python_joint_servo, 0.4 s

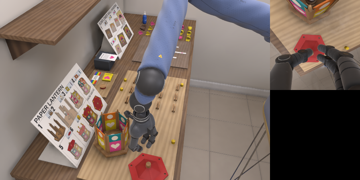R joints 111 -1 -115 98 -67 20 -52, 659 168 943, -5 -8 -100, -51 -85 10, 12, tips 0 -18 177, 15 16 178, -15 17 178. Torso joints 685. Base. Camera 550 764 1742, 18 -75 -64, -97 -25 1
arm.servo_j([1.933, -0.015, -2.001, 1.711, -1.175, 0.353, -0.908])
arm.gripper.move(0.012)
arm.move_thumb(0.000, -0.018, 0.177)
arm.move_index(0.015, 0.016, 0.178)
arm.move_middle(-0.015, 0.017, 0.178)
torso.move(0.685)
base.move(0.000, 0.000, 0.000)

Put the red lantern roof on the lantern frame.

arm.servo_j([1.868, -0.068, -2.014, 1.705, -1.150, 0.294, -0.858])
arm.move_index(0.015, 0.017, 0.178)
